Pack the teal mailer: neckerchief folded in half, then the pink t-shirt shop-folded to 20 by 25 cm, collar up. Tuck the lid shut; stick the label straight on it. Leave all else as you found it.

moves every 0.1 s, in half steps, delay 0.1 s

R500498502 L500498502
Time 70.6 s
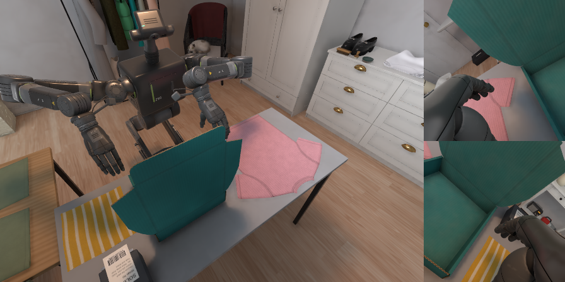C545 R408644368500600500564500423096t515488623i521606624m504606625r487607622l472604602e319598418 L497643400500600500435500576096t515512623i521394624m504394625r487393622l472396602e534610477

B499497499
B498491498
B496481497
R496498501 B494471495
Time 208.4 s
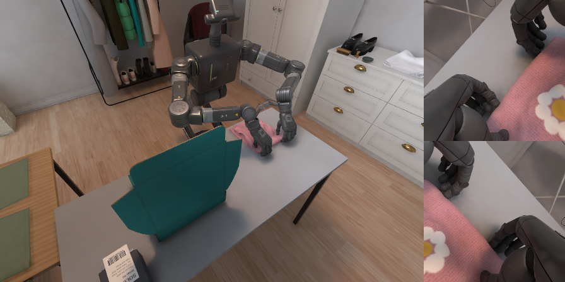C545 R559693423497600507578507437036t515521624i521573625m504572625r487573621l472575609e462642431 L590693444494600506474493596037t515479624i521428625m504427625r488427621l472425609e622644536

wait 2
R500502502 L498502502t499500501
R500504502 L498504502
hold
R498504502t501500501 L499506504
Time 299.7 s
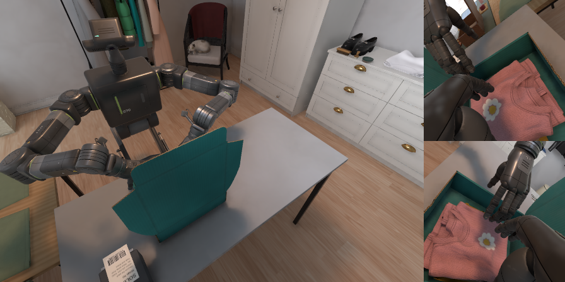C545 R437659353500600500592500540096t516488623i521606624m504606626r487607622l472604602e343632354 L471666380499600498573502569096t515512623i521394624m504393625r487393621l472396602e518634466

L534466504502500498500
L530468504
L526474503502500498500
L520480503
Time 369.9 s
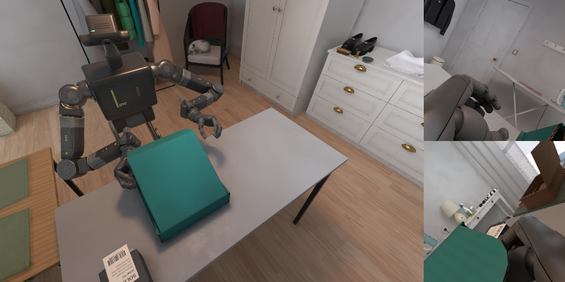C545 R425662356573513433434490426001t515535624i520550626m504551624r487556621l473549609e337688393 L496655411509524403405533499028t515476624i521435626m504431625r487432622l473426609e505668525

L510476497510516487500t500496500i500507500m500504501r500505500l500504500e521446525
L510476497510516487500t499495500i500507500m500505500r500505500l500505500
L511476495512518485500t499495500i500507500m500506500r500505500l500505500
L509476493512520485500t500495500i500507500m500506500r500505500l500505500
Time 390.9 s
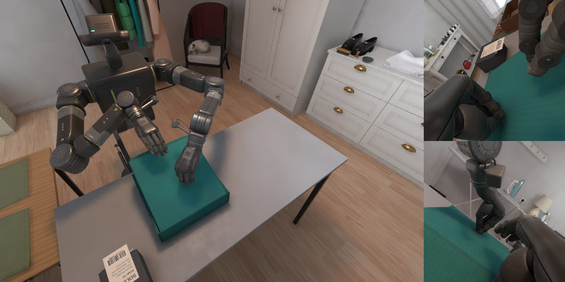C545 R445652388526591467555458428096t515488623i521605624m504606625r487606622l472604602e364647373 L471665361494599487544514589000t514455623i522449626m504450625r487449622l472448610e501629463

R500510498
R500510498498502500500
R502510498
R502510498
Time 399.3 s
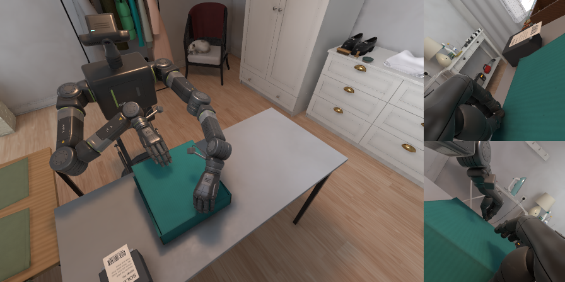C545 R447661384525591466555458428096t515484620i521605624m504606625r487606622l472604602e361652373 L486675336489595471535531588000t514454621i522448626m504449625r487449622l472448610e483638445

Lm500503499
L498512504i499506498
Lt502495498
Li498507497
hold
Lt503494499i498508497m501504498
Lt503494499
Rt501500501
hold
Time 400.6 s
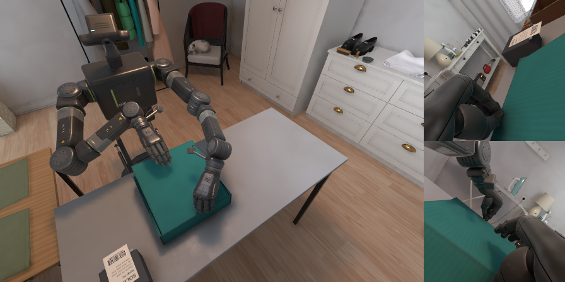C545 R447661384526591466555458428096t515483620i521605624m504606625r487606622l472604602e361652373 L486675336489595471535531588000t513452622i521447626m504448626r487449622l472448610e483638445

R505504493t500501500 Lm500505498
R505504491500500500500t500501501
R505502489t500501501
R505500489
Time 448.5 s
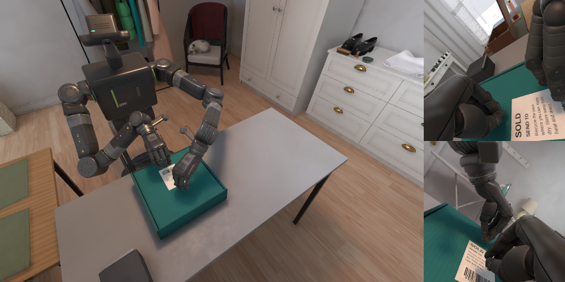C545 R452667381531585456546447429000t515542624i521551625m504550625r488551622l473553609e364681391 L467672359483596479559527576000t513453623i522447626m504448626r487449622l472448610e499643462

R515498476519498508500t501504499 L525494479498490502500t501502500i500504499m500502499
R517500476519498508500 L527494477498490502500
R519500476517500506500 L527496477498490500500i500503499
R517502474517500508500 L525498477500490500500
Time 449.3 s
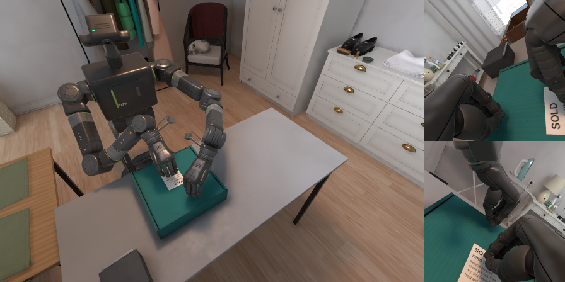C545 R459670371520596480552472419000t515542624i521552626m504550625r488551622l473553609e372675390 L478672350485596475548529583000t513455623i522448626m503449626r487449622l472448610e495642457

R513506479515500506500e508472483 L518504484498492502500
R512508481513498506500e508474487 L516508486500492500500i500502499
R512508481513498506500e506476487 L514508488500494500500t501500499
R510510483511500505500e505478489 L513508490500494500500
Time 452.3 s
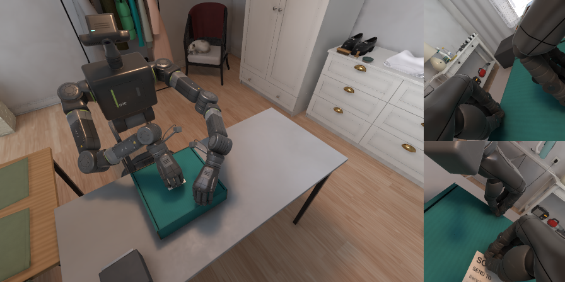C545 R464675364512599497554491416000t515542624i521552626m504550625r488551622l473553609e374666385 L485676344486595472540531586000t513453622i522448626m504449625r487449622l472448610e491643453

R498500500
R498502500t500503499i500497499
R498506500
R498506500
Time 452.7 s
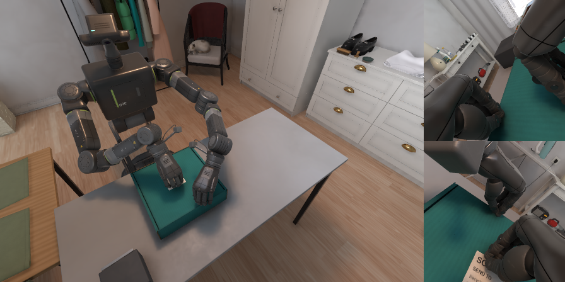C545 R464675364513599497554491416000t515541624i521551626m504550625r488551622l473553609e374667385 L485676344486595472540531586000t513453622i522448626m504449625r487449622l472448610e491643453

R498506500
R498508500t501508497i499495498m500499499
Rt502510496i499494497m500498499
hold
R498506500
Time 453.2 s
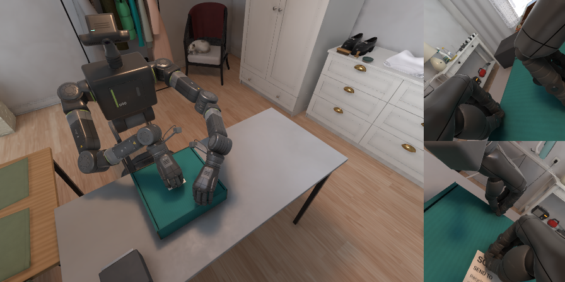C545 R464676364513599497554491416000t515543624i521551625m504550624r488551622l473553609e374667385 L485676344487595472540531586000t513453622i522448626m504449625r487449622l472448610e491643453

hold
R496506503
R493506507
R490506513
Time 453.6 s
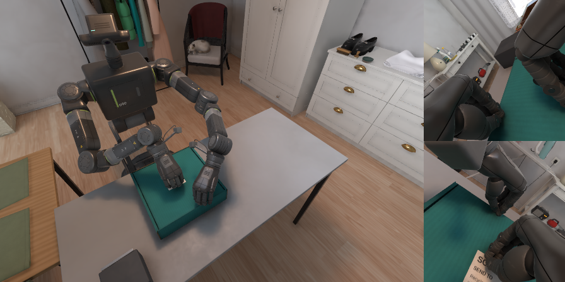C545 R464676365513599497554490416000t515543623i521551625m504550624r488551622l473553609e374667385 L485676344486595472540531586000t513453622i522448626m504449625r487449622l472448610e491643453

R488506515
R488506515
R490508515
R490508515
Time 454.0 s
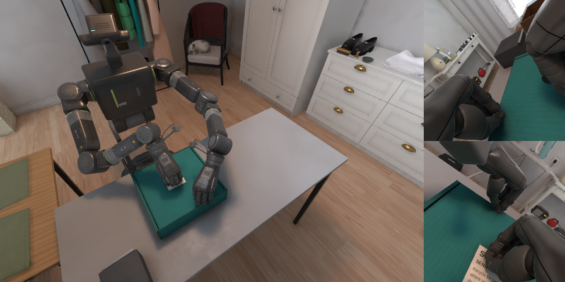C545 R462676367513599497554490416000t515543623i521551625m504550624r488551622l473553609e373668385 L485676344486595472540531586000t513453622i522448626m504449625r487449622l472448610e491643453

R490508515
R488506515
R488508515
R490508513
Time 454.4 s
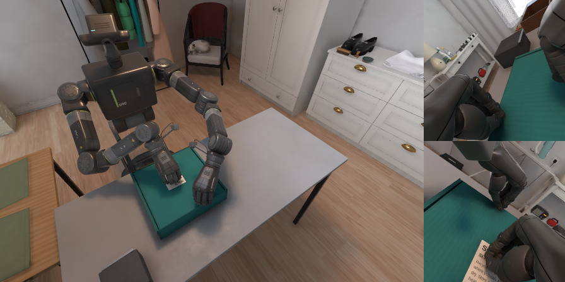C545 R460676370513599497554490416000t515543623i521551625m504550624r488551622l473553609e372669386 L485676344486595472540531586000t513453622i522448626m504449625r487449622l472448610e491643453

hold
hold
hold
R495506505
R493508511
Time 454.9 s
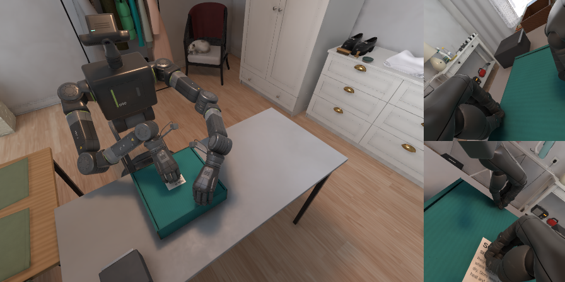C545 R460676370513599497554490416000t515543623i521551625m504550624r488551622l473553609e372670386 L485676344486595472540531586000t513453622i522448626m504449625r487449622l472448610e491643453

R490508515
R488508517
R488506517
R488508519
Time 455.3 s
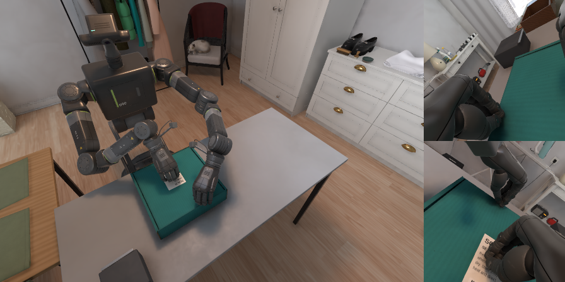C545 R458676373513599497554490416000t515543623i521551625m504550624r488551622l473553609e371671386 L485676344486595472540531586000t513453622i522448626m504449625r487449622l472448610e491643453

R488506517
R488506517
R490506517
R490508517
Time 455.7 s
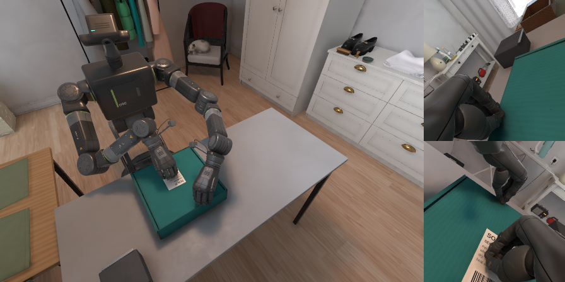C545 R456676376513599497554490416000t515543623i521551625m504550624r488551622l473553609e370672387 L485676344486595472540531586000t513453622i522448626m504449625r487449622l472448610e491643453

R488508517
R488506517
R488508517
R488508517
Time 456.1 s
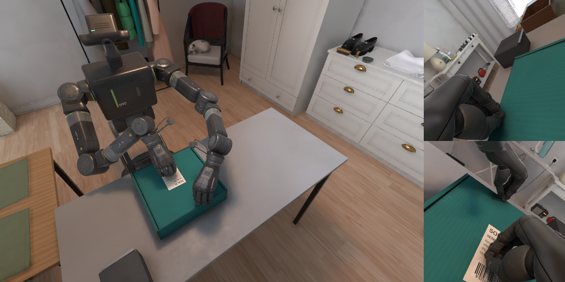C545 R455676379513599497554490416000t515543623i521552625m504550624r488551622l473553609e369673387 L485676344486595472540531586000t513453622i522448626m504449625r487449622l472448610e491643453

R488506517
R488506517
R488506517
R488506517i499493498
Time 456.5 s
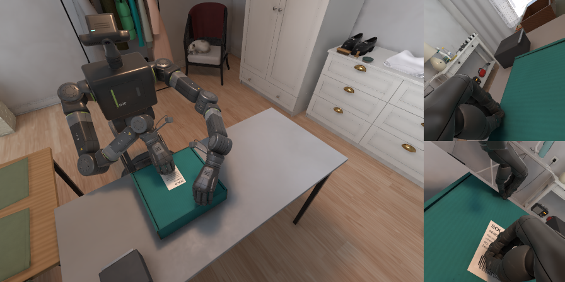C545 R453676382513599497554490416000t515543623i521552625m504550624r488551622l473553609e369674388 L485676344486595472540531586000t513453622i522448626m504449625r487449622l472448610e491643453

R488506515
R488506517
R488506517
R488508517
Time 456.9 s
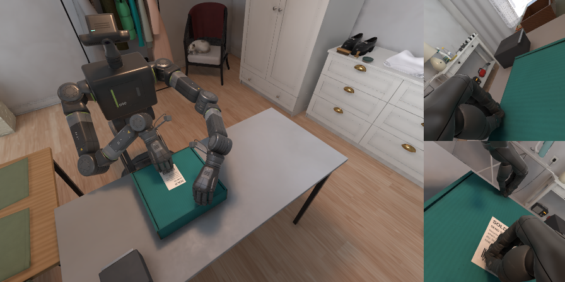C545 R451676384513599497554490416000t515543623i521551626m504550624r488551622l473553609e368675388 L485676344486595472540531586000t513453622i522448626m504449625r487449622l472448610e491643453

R490506517
R490506517
R490506513
R493506509
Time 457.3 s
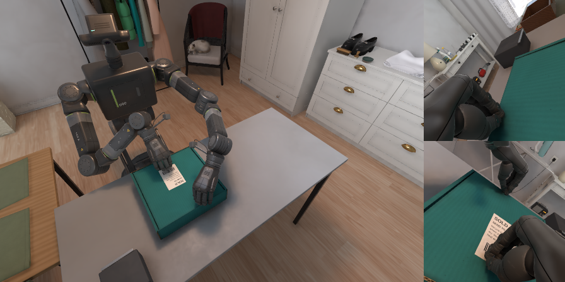C545 R449676387513599497554490416000t515543623i521551626m504550624r488551622l473553609e368676389 L485676344486595472540531586000t513453622i522448626m504449625r487449622l472448610e491643453

R496508503
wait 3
R498494502t501503500i500499500m500504502r499505501l499504502e499488490 L496498501t502499500i499502499m500498500r500495501l499495501
R498482502t500480504i501521503m499525505r498523504l496516503e501470476 L496488503t501523505i501480503m499477504r499477504l496479502
R496466499t500454502i502542502m499542504r498545502l497537499e502456468 L497474506t501550503i500460502m498454502r498455502l498459497
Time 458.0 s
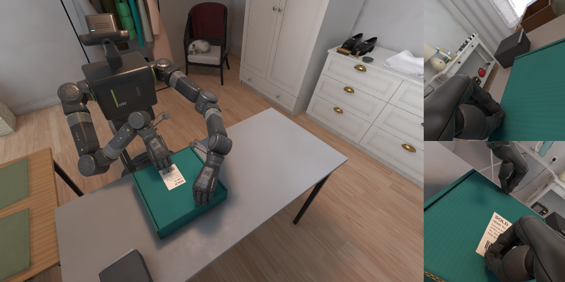C545 R449676387512599497554491416000t514542624i521553626m504552625r487554623l472556610e368674387 L484676344486595473540531586000t513454623i522447626m503447626r487446622l471445610e492642453

R494458501t501448498i500545499m500549499r501545499l499540495e502452470 L499462510t501556500i500452498m501452499r500454499l501458493
R492458501500496500500t501463496i499535495l501529493e499462478 L500464514t501551493i499465495r502469497l502474493
R490464497500492500500m501517496r502516496l503516494e494474483 L500466516t501527493m502485497r502485496l502486494
R483466490498486500500l502508495 L503470521502500500500t501507498r501494498l502493497
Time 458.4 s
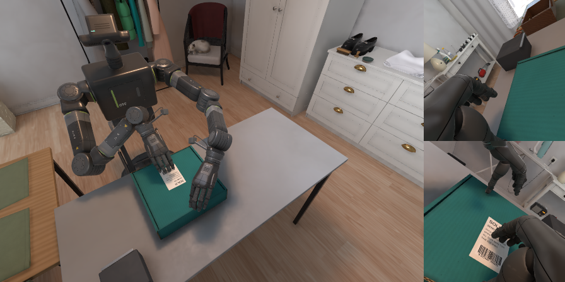C545 R448669387512599497555491417096t515491624i521601626m504603626r487601623l470597606e368666382 L484669345487595473540531586096t515512623i521401626m504397626r487397623l470401605e494639455

R476466485496482499500l501507496 L507470527t500497501
R463468477496480499500m500501500 L514470536502500498500
R453468470496480499500 L519472545
R445468461494478499500 L523474555502500498500
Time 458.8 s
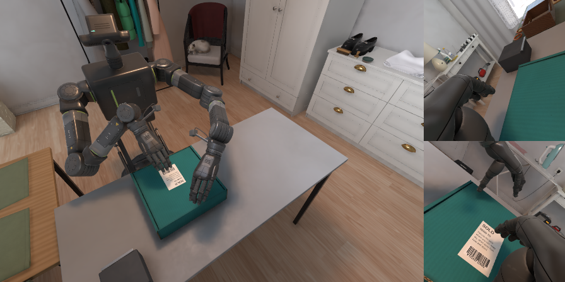C545 R443662383513599497565489425096t515488623i521606624m504606625r488607621l472602604e360664378 L487664351487596474540529587096t515513623i521398626m504394626r488393622l473397603e499637461

R439470456494476499500 L527476560
R433474453494476499500 L530478564502500498500
R430476451494474497500 L532480569
R430482451494474497500 L532480569502500500500e531492558
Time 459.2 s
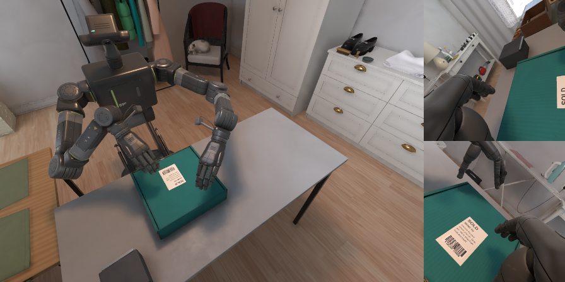C545 R431657374514599495576486437096t515488623i521606624m504607625r488607621l472602604e344662375 L492660363488596475540528587096t515513623i521398626m504394626r488393622l473397603e506637472

R433484453496474499500 L530482566502500500500
R437488456496474499500 L526484562
R441490456496472498500 L525486560502500500500
R443492458497472496500 L525486560
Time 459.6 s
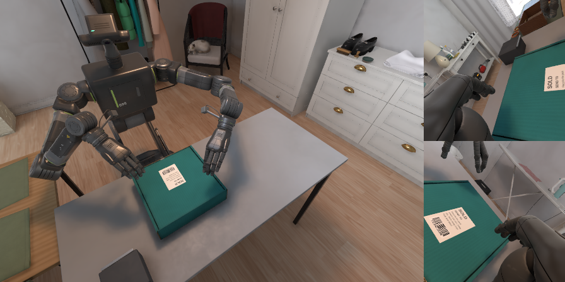C545 R418654365516598494586483453096t515488623i521606624m504607625r488607621l472602604e327661376 L498656376489596475540527588096t515513623i521398626m504394626r488393622l473397603e511636484

R445492461497474496500 L525486560502500498500
R446494461499474496500 L523488557i500496499
R448494463499476496500 L521490555
R450496463497476496500 L521492553
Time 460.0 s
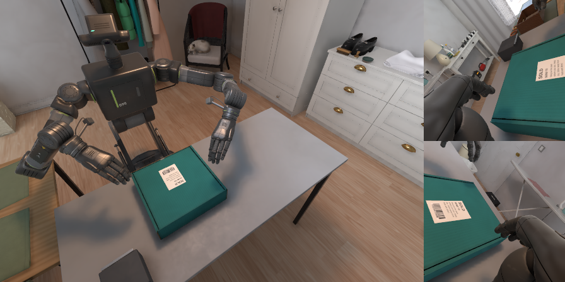C545 R407653357521598496593479470096t515488623i521606624m504607625r488607621l472602604e316660378 L503654387489597476540526588096t515513623i521396625m504394626r488393622l473397603e514636494

R454496468496478498500 L520492551502502500500
R457496470496480498500 L518492547
R461496473498482498500 L517494542502500500500e505492537
R465498473498482498500 L515496538
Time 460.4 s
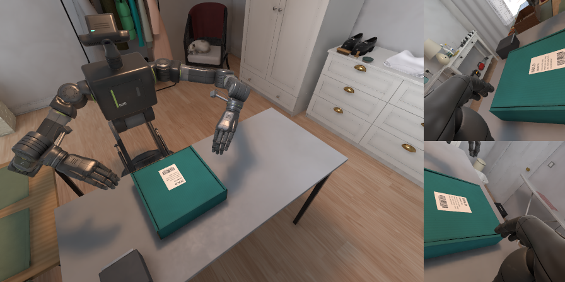C545 R398652350523597497596476484096t515488623i521606624m504607625r488607621l472602604e310660380 L507653397489597477541525588096t515513623i521394624m504394626r488393622l473397603e516635502

R469498478498484498500 L514496536
R472498480498486498500 L510496532
R476498485498490500500 L509496525
R485498492 L504498517
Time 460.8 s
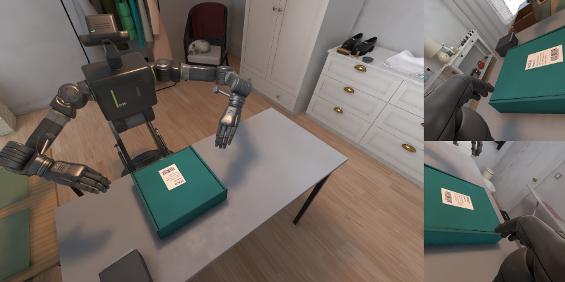C545 R393652345525597499597475495096t515488623i521606624m504607625r488607621l472602604e309659380 L510652403489597477540525588096t515513623i521394624m504394626r488393622l473397603e516635508

R494498497500498500500
hold
hold
L500498502
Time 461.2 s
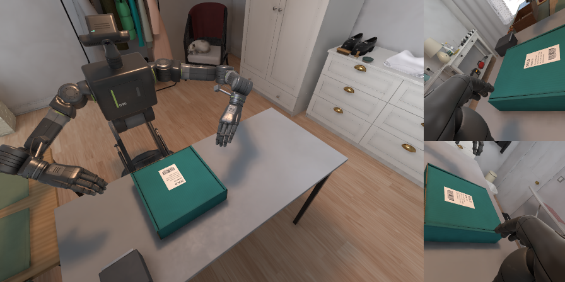C545 R391652344525597499597475497096t515488623i521606624m504607625r488607621l472602604e309659380 L510653405489597477540525588096t515513623i521394624m504394626r488393622l473397603e516635508

hold
hold
hold
hold
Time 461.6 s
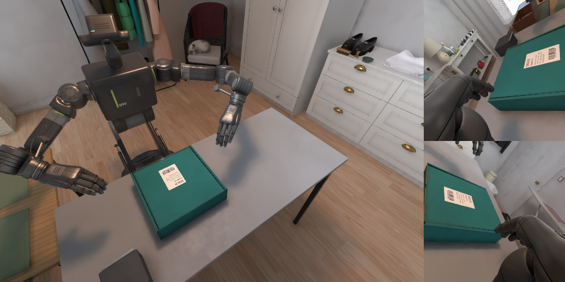C545 R391652344525597499597475497096t515488623i521606624m504607625r488607621l472602604e309659380 L511653405489597477540525588096t515513623i521394624m504394626r488393622l473397603e516635508

hold
hold
hold
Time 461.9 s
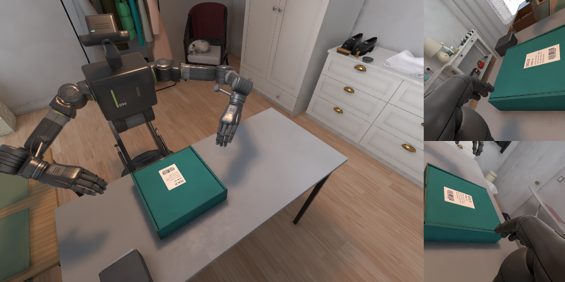C545 R391652344525597499597475497096t515488623i521606624m504607625r488607621l472602604e309659380 L511653405489597477540525588096t515513623i521394624m504394626r488393622l473397603e516635508

hold
hold
hold
hold
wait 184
done
